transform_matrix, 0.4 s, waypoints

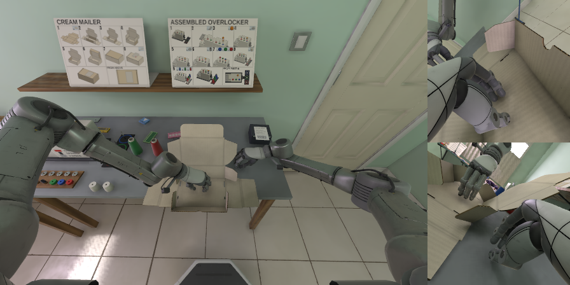R 599 -133 790, 2 46 -89, 3 89 46, 7, tips 17 39 134, 25 63 135, 6 62 135, -11 63 131. L 473 71 784, 10 0 -99, -1 100 -1, 29, tips 15 -29 134, 25 -74 136, 6 -74 135, -11 -75 131. Base. Head 0 46. Camera 136 0 1447, 69 0 -72, 0 -100 0
right matrix: -0.999 0.034 0.016 0.599 0.038 0.886 0.463 -0.133 0.002 0.463 -0.886 0.790; gripper: 0.007; thumb: 0.017 0.039 0.134; index: 0.025 0.063 0.135; middle: 0.006 0.062 0.135; ring: -0.011 0.063 0.131
left matrix: -0.995 -0.014 0.102 0.473 -0.014 1.000 -0.005 0.071 -0.102 -0.006 -0.995 0.784; gripper: 0.029; thumb: 0.015 -0.029 0.134; index: 0.025 -0.074 0.136; middle: 0.006 -0.074 0.135; ring: -0.011 -0.075 0.131
base: 0.000 0.000 0.000
head: 0.002 0.801

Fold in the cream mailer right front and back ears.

right matrix: -0.999 0.035 0.015 0.577 0.038 0.886 0.463 -0.132 0.003 0.463 -0.886 0.789; gripper: 0.008; thumb: 0.016 0.038 0.134; index: 0.025 0.063 0.136; ring: -0.011 0.064 0.132
left matrix: -0.995 -0.024 0.100 0.471 -0.024 1.000 -0.002 0.084 -0.100 -0.005 -0.995 0.768; gripper: 0.032; thumb: 0.014 -0.027 0.135; index: 0.025 -0.075 0.136
